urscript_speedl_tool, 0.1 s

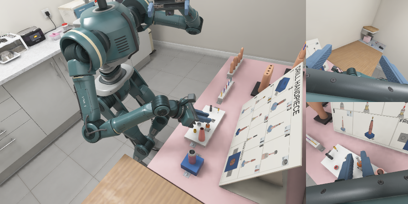R 125 575 501, 82 57 11, 13 0 -99, 18. L 17 198 652, -13 7 -99, -99 -7 13, 110. Base. Camera 1471, -11 67 74, 99 16 0

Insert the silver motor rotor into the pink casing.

speedl(in_tool([-0.028, -0.002, 0.036, 0.00, 0.00, 0.00]), a=5) # right
rq_move(213) # right
speedl(in_tool([0.000, 0.000, 0.000, 0.00, 0.00, 0.00]), a=5) # left
rq_move(0) # left
set_base([0.000, 0.000, 0.00])
